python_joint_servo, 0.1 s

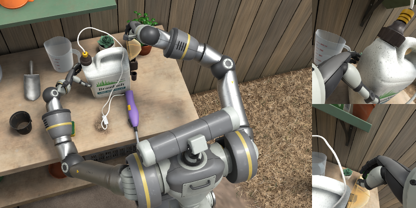R joints 123 11 -81 74 -118 76 -100, 739 70 339, 21 30 -93, 97 -18 16, 14, tips 13 26 104, 20 52 105, 6 52 105, -8 34 56, -18 32 50. L joints 57 40 -13 73 102 -62 18, 721 261 148, 0 -94 -34, -100 0 -1, 81, tips 13 20 98, 19 -105 94, 4 -102 100, -11 -98 97, -23 -92 83. Torso joints 206. Camera -242 321 1556, 46 -19 -87, -29 -96 6
right.servo_j([2.150, 0.197, -1.420, 1.285, -2.063, 1.324, -1.741])
right.gripper.move(0.014)
right.move_thumb(0.013, 0.026, 0.104)
right.move_index(0.020, 0.052, 0.105)
right.move_middle(0.006, 0.052, 0.105)
right.move_ring(-0.008, 0.034, 0.056)
right.move_little(-0.018, 0.032, 0.050)
left.servo_j([0.994, 0.704, -0.234, 1.272, 1.787, -1.074, 0.314])
left.gripper.move(0.081)
left.move_thumb(0.013, 0.020, 0.098)
left.move_index(0.019, -0.105, 0.094)
left.move_middle(0.004, -0.102, 0.100)
left.move_ring(-0.011, -0.098, 0.097)
left.move_little(-0.023, -0.092, 0.083)
torso.move(0.206)

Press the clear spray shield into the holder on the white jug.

right.servo_j([2.138, 0.207, -1.385, 1.248, -1.979, 1.315, -1.828])
right.gripper.move(0.013)
right.move_index(0.020, 0.053, 0.105)
right.move_ring(-0.009, 0.033, 0.056)
right.move_little(-0.017, 0.032, 0.050)
left.servo_j([0.995, 0.704, -0.233, 1.269, 1.788, -1.076, 0.313])
left.move_thumb(0.013, 0.012, 0.101)
left.move_index(0.019, -0.102, 0.096)
left.move_middle(0.004, -0.096, 0.101)
left.move_little(-0.024, -0.094, 0.081)
